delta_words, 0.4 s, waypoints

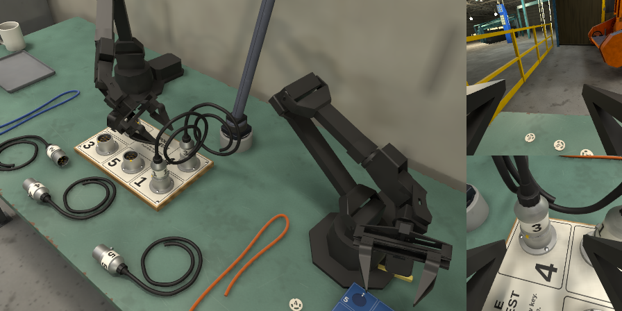R -185 679 810, 71 64 -29, -39 1 -92, 66. L 246 564 299, -43 6 -90, -88 20 43, 66. Camera 794, 0 68 73, 100 -1 0

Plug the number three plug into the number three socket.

R right 10 down 3 away 10 tipaway 0 close 1 L right 0
